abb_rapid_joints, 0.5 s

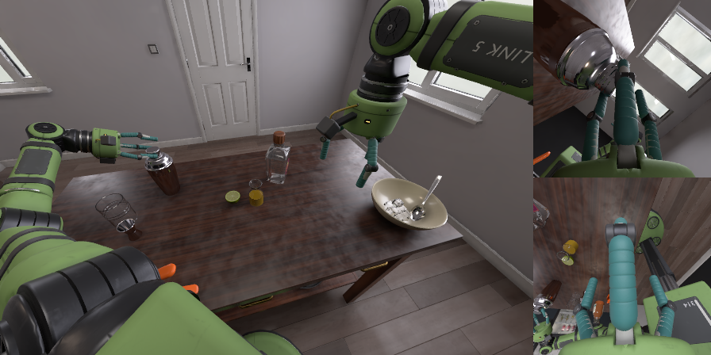R joints 121 2 -96 67 -59 98 -114, 466 43 306, 0 0 -100, 0 -100 0, 102. L joints -34 70 65 58 122 -87 77, 367 641 210, 80 -42 -43, 60 66 46, 52. Torso joints 790. Camera 122 44 545, 63 38 -68, 51 -86 0
T_ROB_R: MoveAbsJ [121.4,2.3,-96.2,67.4,-59.1,97.7,-114.5], vmax, fine, tool0;
T_ROB_R: g_MoveTo 101.9;
T_ROB_L: MoveAbsJ [-33.6,69.9,65.1,57.7,121.8,-87.5,77.0], vmax, fine, tool0;
T_ROB_L: g_MoveTo 52.2;
Set_torso [790.0];

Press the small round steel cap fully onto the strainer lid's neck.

T_ROB_R: MoveAbsJ [121.4,2.4,-96.2,67.6,-59.2,97.6,-114.4], vmax, fine, tool0;
T_ROB_R: g_MoveTo 102.0;
T_ROB_L: MoveAbsJ [-33.4,69.7,64.8,57.6,122.2,-87.5,76.8], vmax, fine, tool0;
T_ROB_L: g_MoveTo 71.3;
